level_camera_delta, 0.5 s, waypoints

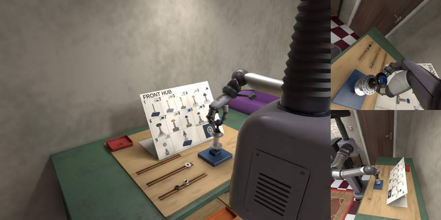R 213 366 782, 0 100 0, -94 0 -33, 30, tips 13 18 105, 20 60 106, 5 60 105, -8 36 47. Base. Camera 549, 0 37 93, 100 1 0

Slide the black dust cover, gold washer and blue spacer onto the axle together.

R501510501500500500485t501509498i499494499m500497499r500500500 B500500500
